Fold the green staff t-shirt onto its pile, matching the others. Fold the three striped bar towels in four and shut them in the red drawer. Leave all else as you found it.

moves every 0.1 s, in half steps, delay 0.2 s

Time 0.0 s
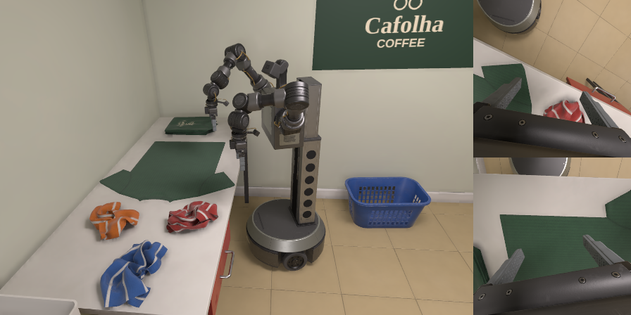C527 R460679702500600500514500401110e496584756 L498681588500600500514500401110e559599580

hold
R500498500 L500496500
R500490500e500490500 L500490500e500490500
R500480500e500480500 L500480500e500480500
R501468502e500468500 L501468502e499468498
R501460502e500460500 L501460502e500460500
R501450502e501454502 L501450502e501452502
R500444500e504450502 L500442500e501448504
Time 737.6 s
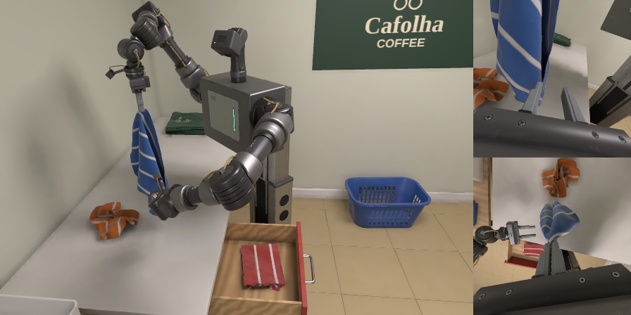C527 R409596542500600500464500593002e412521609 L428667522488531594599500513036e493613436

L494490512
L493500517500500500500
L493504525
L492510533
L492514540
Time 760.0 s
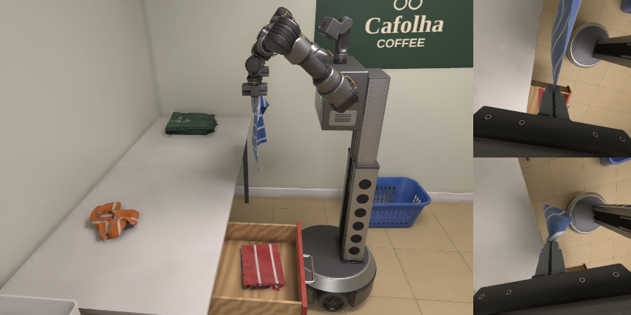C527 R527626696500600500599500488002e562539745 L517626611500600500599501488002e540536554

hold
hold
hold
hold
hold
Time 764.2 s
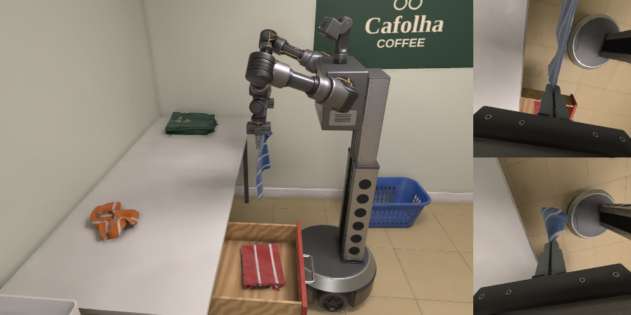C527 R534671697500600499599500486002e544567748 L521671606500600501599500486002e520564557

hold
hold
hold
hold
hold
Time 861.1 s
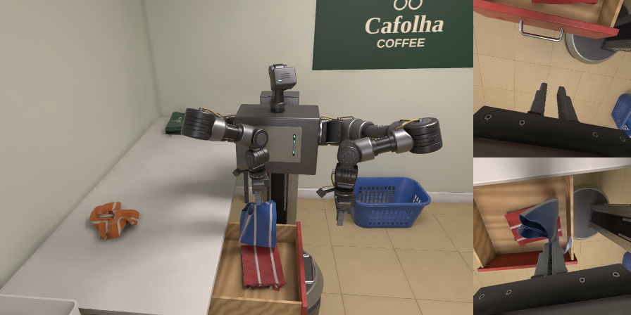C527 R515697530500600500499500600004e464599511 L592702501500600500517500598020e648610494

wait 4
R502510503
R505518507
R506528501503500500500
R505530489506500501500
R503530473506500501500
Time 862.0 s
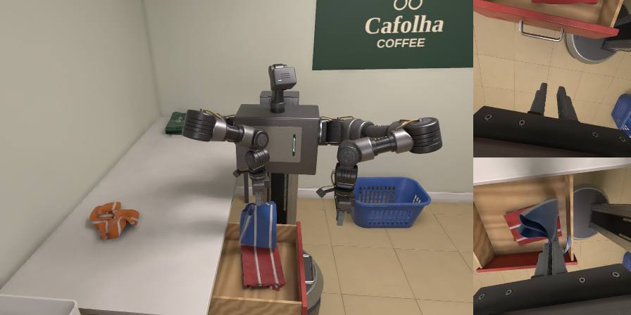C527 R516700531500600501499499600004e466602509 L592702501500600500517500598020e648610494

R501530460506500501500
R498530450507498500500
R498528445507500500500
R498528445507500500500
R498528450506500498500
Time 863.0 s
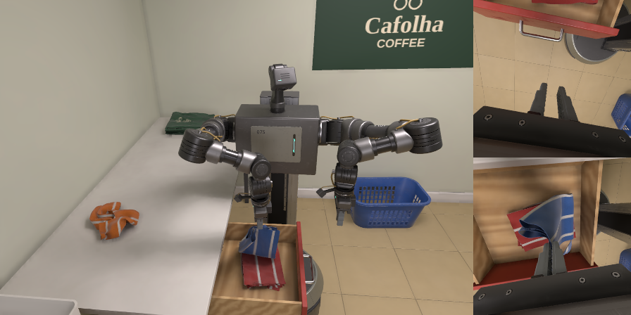C527 R516715509500599512499488599004e462618505 L592702501500600500517500598020e648610494

R500532456506500498500
R500534458506500498500
R501534460504500499500
R501536460503500500500
R501538460503500500500
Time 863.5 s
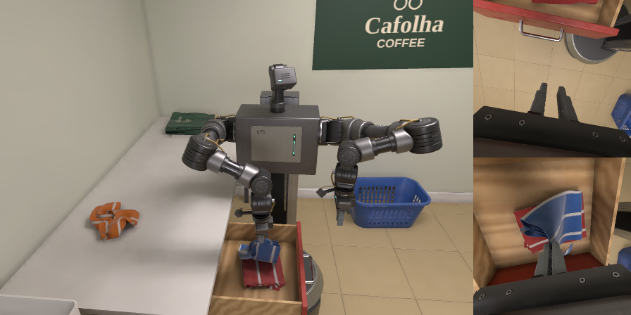C527 R516724497500598518499482598004e465625503 L592702501500600500517500598020e648610494

R501540463503498500500
R499544464503498500500
R500544466503500500500
R501544470503500500500
R499544471503500500500
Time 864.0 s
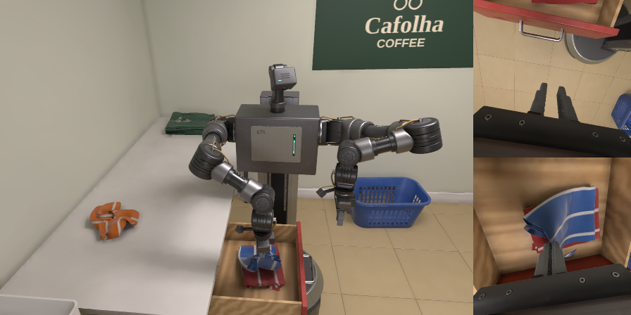C527 R516733489500598521499479598004e471633501 L592702501500600500517500598020e648610494

R500546473504500499500
R500548473
R501550477503500500500
R502546482e528550505
R501542484503500500500e525552507
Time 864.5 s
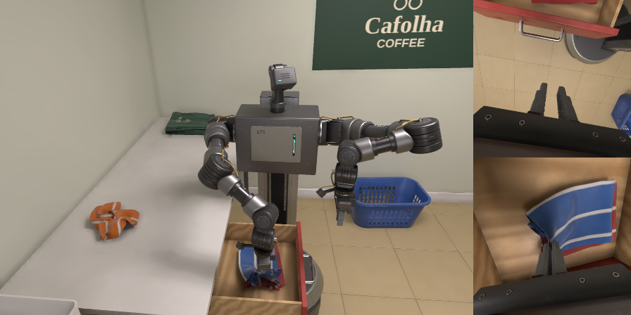C527 R516746481500597524499476597004e479643501 L592702501500600500517500598020e648610494

R500532490e517542507
R498522494e514528502
R499510496
hold
hold
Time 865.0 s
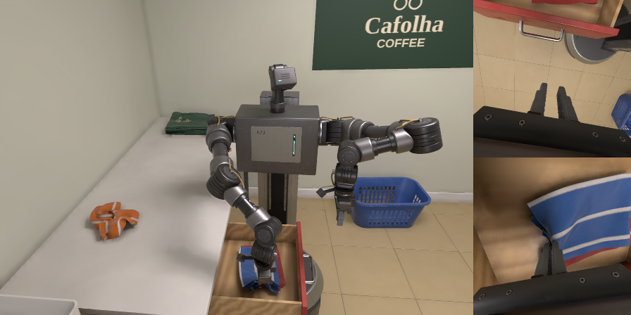C527 R516753478499597526499474597004e484652502 L592702501500600500517500598020e648610494

hold
hold
R499508498499500498500
R500516497497500500510
R500516497496500501500
R500510497494500499522
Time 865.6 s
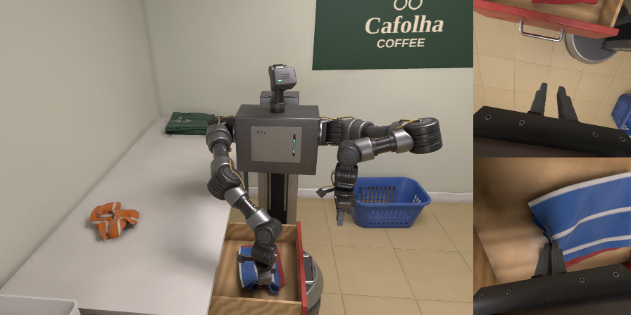C527 R516754478500597525499475597004e484654503 L592702501500600500517500598020e648610494

R499504496493500500500
R498502494492500499500
R498500487487500499500
R498500480486500500500
R500500473486500500500
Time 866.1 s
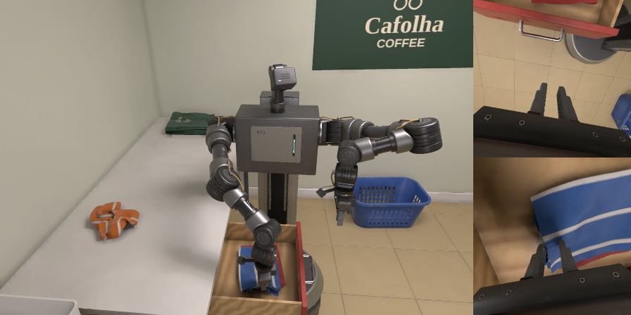C527 R516756476500598518499482598026e481654502 L592702501500600500517500598020e648610494

R501500470484500499500
R499496471484500499500
R498488477484500499500
R498468484487500499500
R500444493490500500500
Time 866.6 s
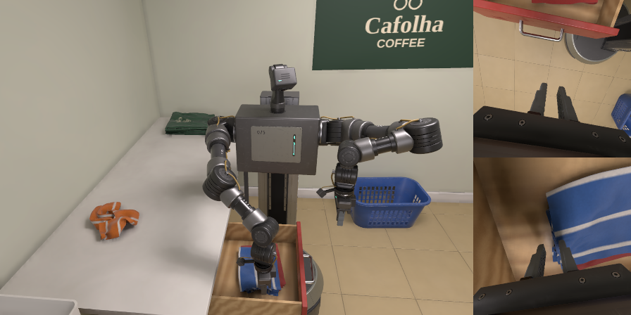C527 R516756470500600507499493600026e478652502 L592702501500600500517500598020e648610494

R499420508
R497406524
R495400538500500500500e460422502
R494402546e462424505
R493410556e464430508
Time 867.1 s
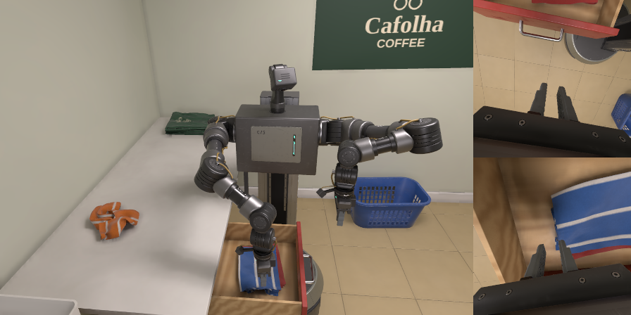C527 R516739472500600500499500600026e469637501 L592702501500600500517500598020e648610494

R496422560
R496446550
R496464535
R497484520
hold
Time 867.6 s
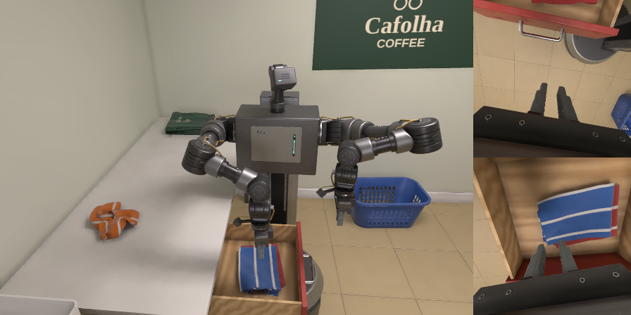C527 R515720484501600500499500600026e462625503 L592702501500600500517500598020e648610494

hold
hold
R500500500
L500498500
R500494500e502492499 L500492500e500492500
R500482500e502480499 L500482500e500480500
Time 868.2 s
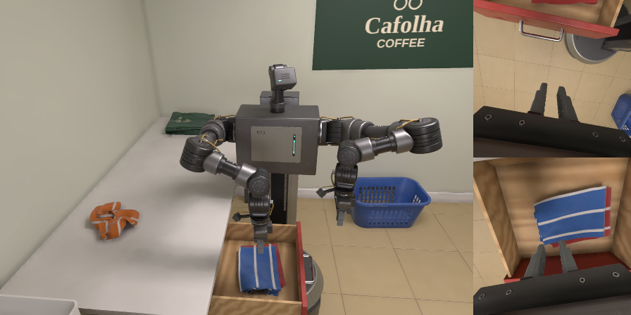C527 R514718486500600500499500600026e461624504 L592702501500600500518500598020e648610494

R500466500e500466500 L500468500e500468500
R500454500e500458500 L498456501e501458502
R500446500e498452501 L498446501e502450503
R498448501e498450501 L501448502e502450503
R498452501e500452500 L501452502e501454502
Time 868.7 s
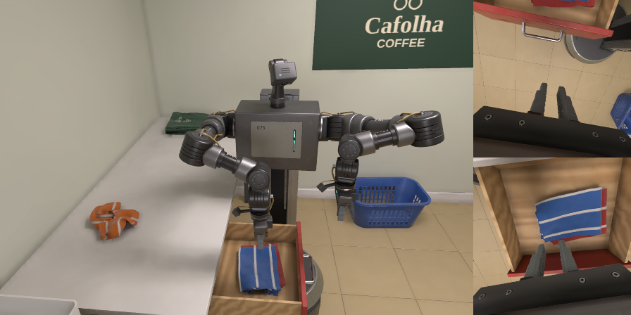C527 R514708485500600500499500600026e461616504 L592692501500600500517500598020e648602495

R500456500e500456500 L500456500e500456500
R500460500e502460499 L500458500e499458498
R500456500e502456499 L500456500e500454500
R501454502e500454500 L500454500e500456500
R501452502e500454500 L500454500e500454500
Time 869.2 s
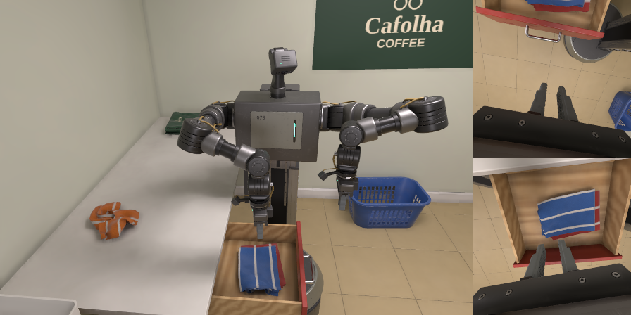C527 R514697485500600500499500600026e461604504 L592681501500600500517500598020e648590495

R500454503e500456500 L500454500e500456500
R500458500e500456500 L500456500e499456498
R499458498e502456499 L500456500e499456498
R500454500e500452500 L500454500e499454498
R500456500e500454500 L498456501e499454498
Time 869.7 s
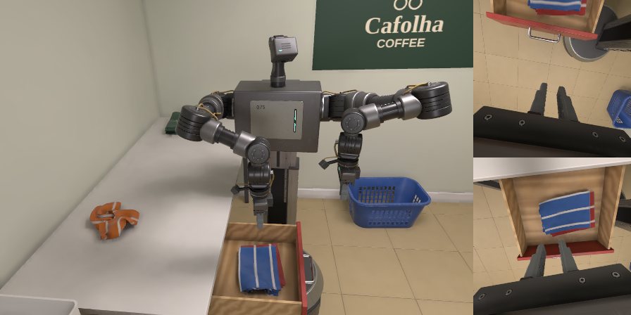C527 R514686485500600500499500600026e461593504 L592669501500600500517500598020e648579495

R500466500e502462499 L500466503e498464497
R500480500e502478499 L501480502e498478497
hold
L499500498
hold
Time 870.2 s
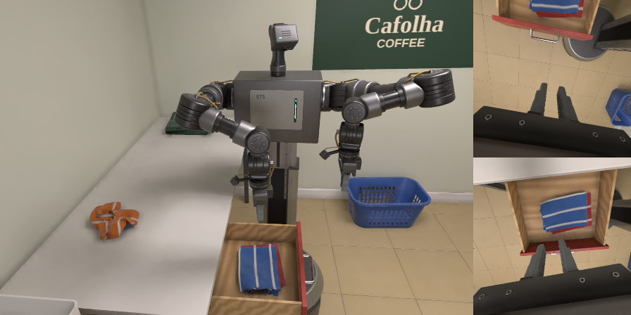C527 R514680486500600500499500600026e462585504 L592664501500600500517500598020e648571494

hold
hold
B500500498
B500500492
B500500483
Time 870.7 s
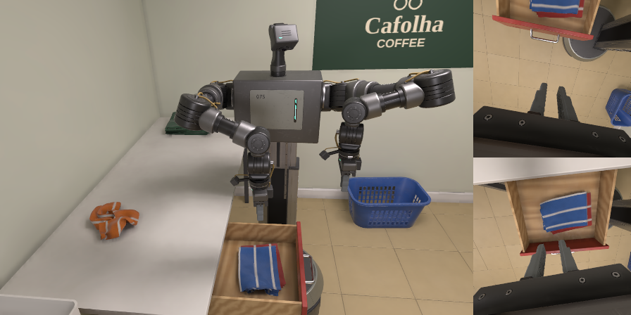C527 R514680486500600500499500600026e461585504 L592664501500600500518500598020e647571494

B500500472
R496500501 B500500463
L496498501 B500500454
B500500446
R497500502 L497498500 B500500438
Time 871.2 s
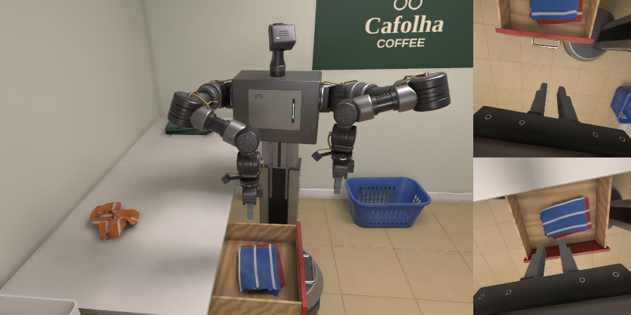C527 R502680489500600500509500600026e451585513 L581664497500600500528500596020e635571484

B500500431
R498498501500502500500 B500500426
B500500421
L498500501 B500500419
R500500503 B500500416
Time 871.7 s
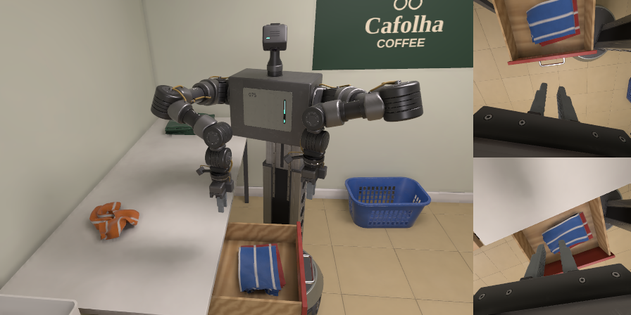C527 R475680503500600500535499594026e432585539 L553664490500600500551500586020e603571464

B500500415
B500500415
B500500417
B500500419
B500500423
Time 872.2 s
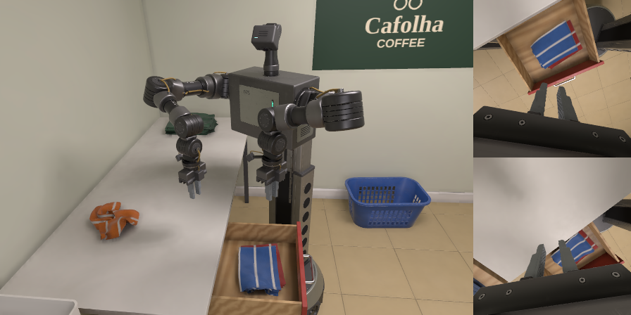C527 R448680528501600500561499579026e418585575 L519664493500600500575500567020e558571453

B500500428
B500500433
B500500440
B500500448
R502498499 B500500456
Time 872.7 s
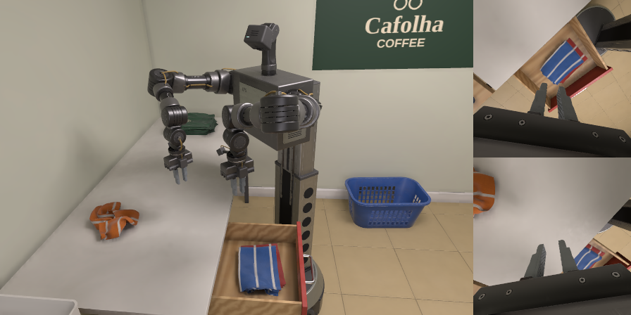C527 R432680557501600500580499559026e415585608 L490664503500600500590500544020e520571453

B500500464
L503500498 B500500475
R500500497 B500500484
R502500496500498500500 L503500498 B501500494
B509500499
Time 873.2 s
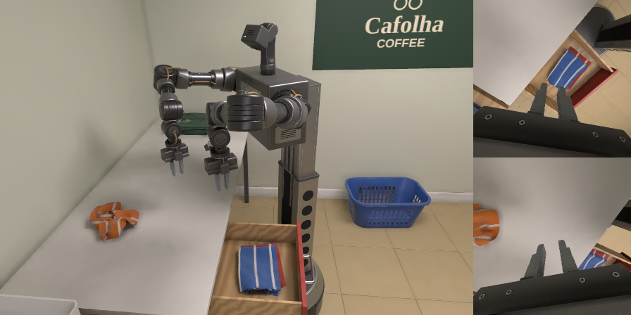C527 R428680568501600500586500551026e417585622 L481664509500600500594500535020e503571457

B523500501
B539500501
B550500501
L488504496 B558500501
B559500501
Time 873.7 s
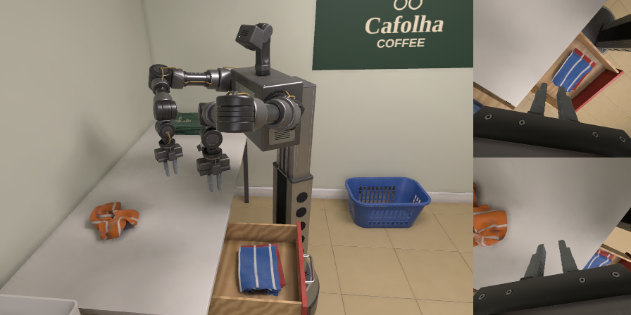C527 R416679563500600500586500552026e404585618 L468663504499600500594500535020e490571452

B557500501
B548500500
B537500500
B521500500
hold
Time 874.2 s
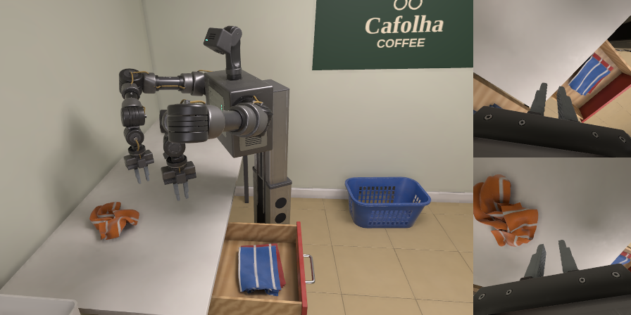C527 R389680553501600500586499552026e379585608 L442664494500600501594499535020e465571443

hold
hold
hold
hold
hold
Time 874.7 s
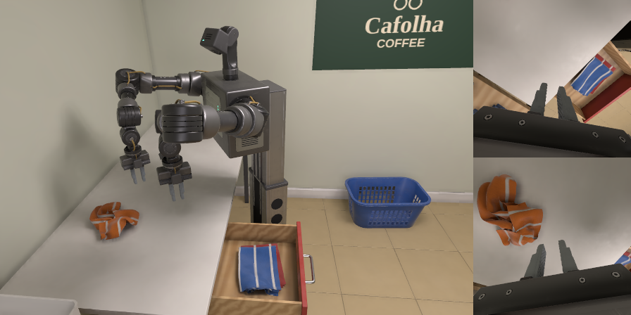C527 R389679553500600500585500552026e377585608 L442663494500600500594500535020e464571442

hold
hold
hold
hold
R494502502501494502500
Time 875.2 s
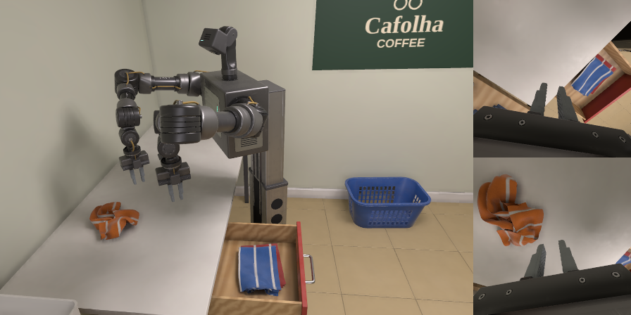C527 R388679553501600500586500552026e377585608 L441663494500600500594500535020e463571442

R488502504502488503503
R485500506503480508500
R483500510504476509504
R479500512505472511500
R474500511505470511500
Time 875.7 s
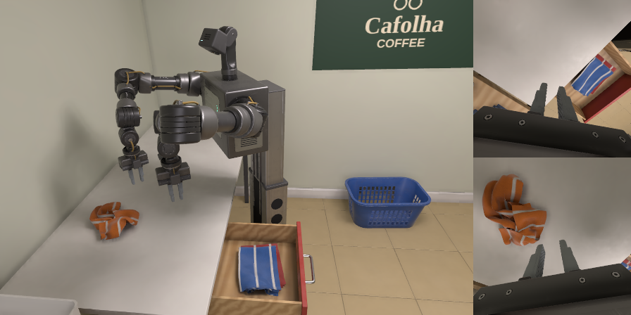C527 R386680554496600502579502562030e377584607 L441664494500600500594500535020e463571442

R473502510505468511500
R474502511507468510503
R475502510507468510500
R475500510505470511500
R475500510504470512500
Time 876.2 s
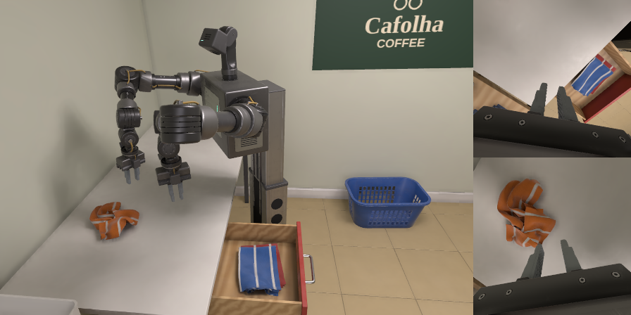C527 R379680557486599505557504582033e378582606 L441664494500600500594500535020e463571442

R475500510506468513503
R475502510506468513500
R475502510505468511500e504484499
R474502511505468511500e502486503
R474500509505468511503
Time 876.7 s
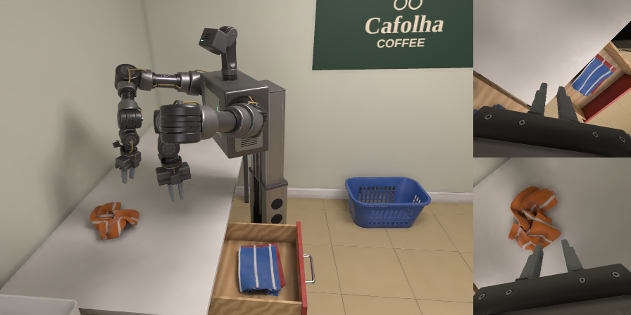C527 R373681559476597504534505594036e379579605 L441664494500600500594500535020e463571442

R477500509505470511500
R475500510505470511500
R477500509505472511500
R480500507504474509500
R486500505505480507500
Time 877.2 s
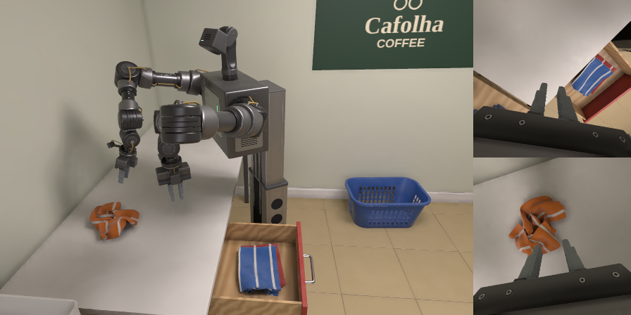C527 R366681562465594501506501600039e379577607 L441664494500600500594500535020e463571442

R491500504502488503500
R494500502501494502500
hold
hold
hold
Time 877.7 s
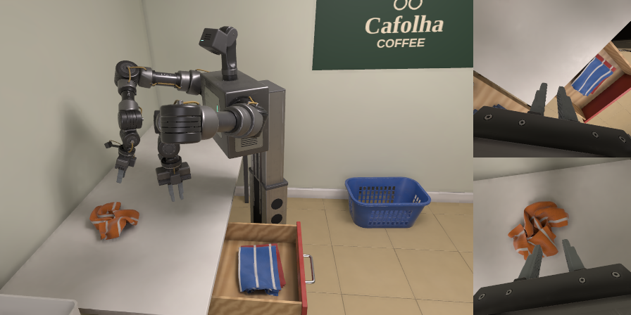C527 R364681562463593499498500600039e379577608 L441664494500600500594500535020e463571442

R501500502
R501500504 B500500502
R499500506 L503500498 B500500504
R499500508500502500500 L507500495500498500500 B500500508
R499498508 L508500494 B500500511
R499498513500502500500 L511500495500496500500e509450516 B500500514
R497500517500504500500 L511500495e505408538 B500500517
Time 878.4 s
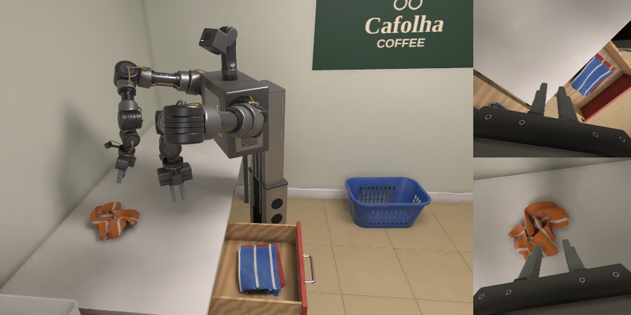C527 R364681561463593499496500600039e378577607 L444664492500600500593500537020e467572441

R496500525500506500500 L511496495500496500500e503392552 B500500519
R494500533500506500500 L508496497e498408556 B500500521
R494500536500506500500 L482484520504504509500e492424557 B500500522
R492500537500508500500 L455470544507514517500e489438554 B500500523
R493500539500510500500 L456466534502516516500 B500500523
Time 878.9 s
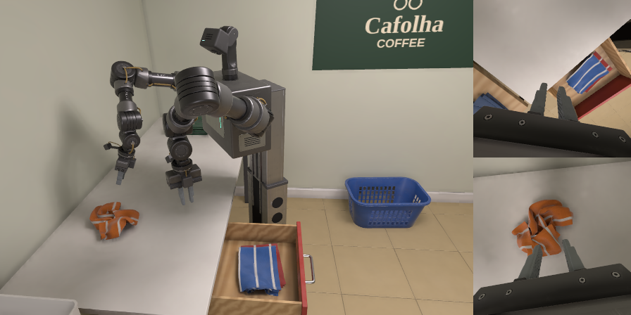C527 R365681558463593498493500600039e375577602 L451662489496600502590503544020e477550450

R491500543500510500500 L473476510496510508500 B500500524
R493500545500508500500 L488488496495504503500 B500500524
R491500543500508500500 L498498497 B500500523
R491500543501510502500e491492526 L511510502505496497500 B500500521
R491500543501510502500e492494523 L530526494507488490500 B500500519
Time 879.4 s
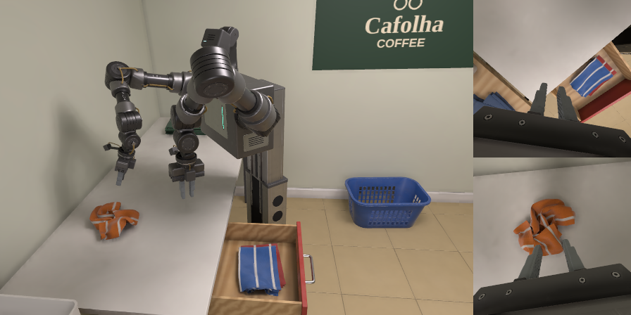C527 R365681557463593497493500600039e371576599 L453658488491600500589509545020e487544454

R491500543500508500500e491492526 L557540467502482482500e514546458 B500500517
R493500539500508500500e490496527 L547530466497488485500e519564447 B500500515
R493498532500508500500e492496523 L520512486e519574447 B500500512
R495498528500506500500 L494500502499502498500e510574456 B500500509
R494500526500504500500 L489500505e503566466 B500500506
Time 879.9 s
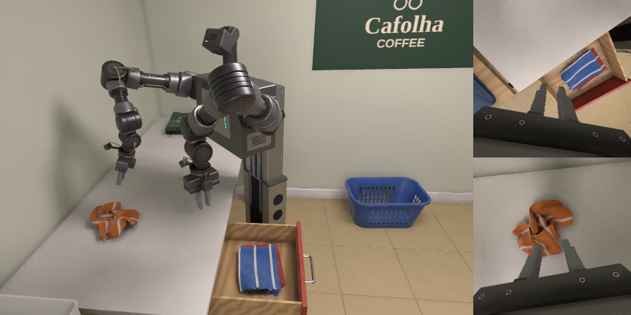C527 R365681558462593498495500600039e368575597 L468664481500600501581500558020e498555444

R495502523500504500500 L487498506499504498500e497552475
R496500518 L486498505e492538486
R496500512502504499500 L490500503
R500500507 L494502502500502500500e495520493
R501500504 L497500502e497530490
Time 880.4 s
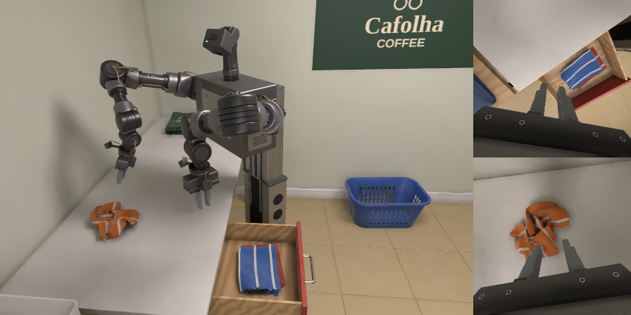C527 R364681562463593499497500600039e366574599 L466663482501600500582499557020e500567438

Le500526490
hold
hold
hold
R498504501499506498500
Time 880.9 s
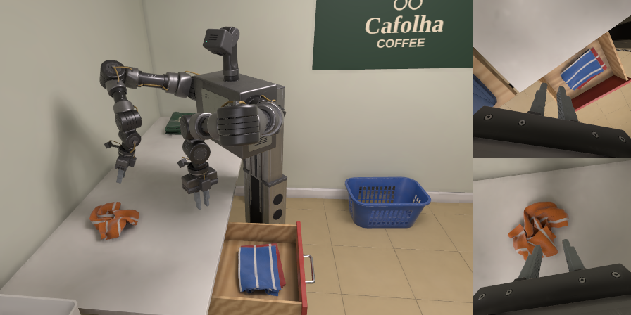C527 R364681562463593499498500600039e366574600 L465664482500600501583499556020e499572437

R497508500499512496500e493518505
R495512496500518493500e492522506
R492514496499522491500
R490518497500526490500
R492520496500528490500
R494520495500530490500
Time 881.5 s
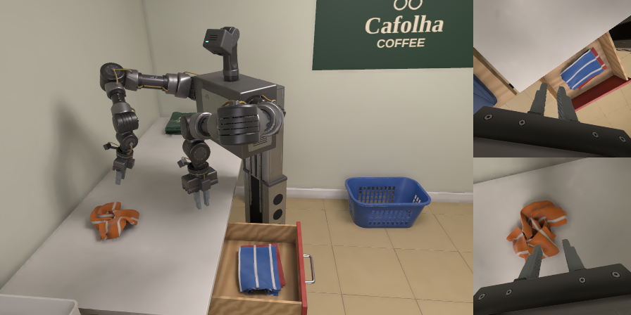C527 R363684562469595504513500599039e365579600 L465663482500600500583499556020e499571437

R492520496499530488500
R492520496499530488500
R490520497499530488500
R492520496499530488500
R492518496499530488500
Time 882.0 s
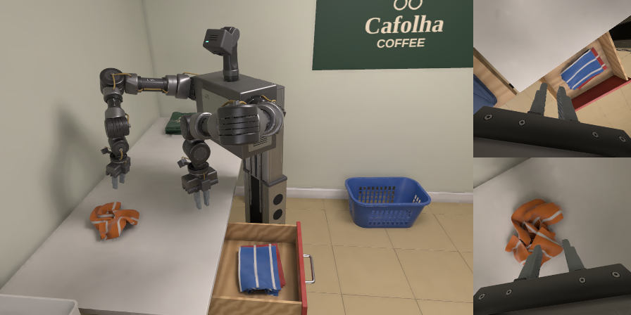C527 R361689561479597511536498593039e364585600 L465663482500600500583499556020e499571437

R494520495500528490500
R492520496499530491497
R494520495497530490497
R491520494499530488500
R491520494499530488500
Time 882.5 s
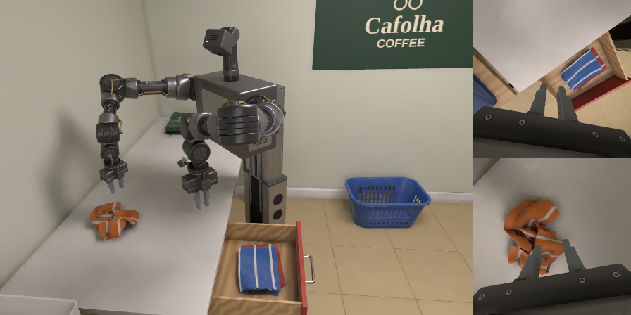C527 R359694559493599514561493579035e363591600 L465664482500600501583499556020e499571437

R493520493500530490500e501520492
R493518493499530488500
R493518493499528488500
R493518493497528490500
R494520495500530490500
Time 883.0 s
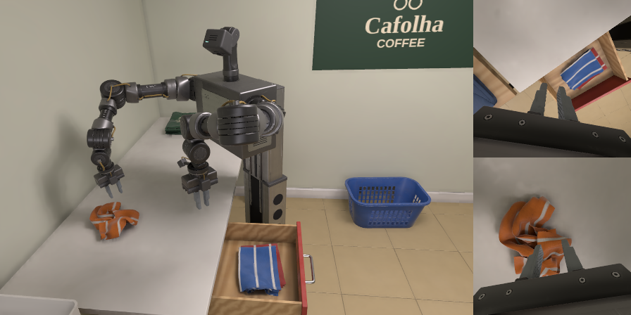C527 R357699558507599514578487561036e363597599 L465664482500600501583499556020e499571437

R491520494500530490500
R493520493499530488500
R493516493499526491500
R494514495499524491500
R497510495500518493500
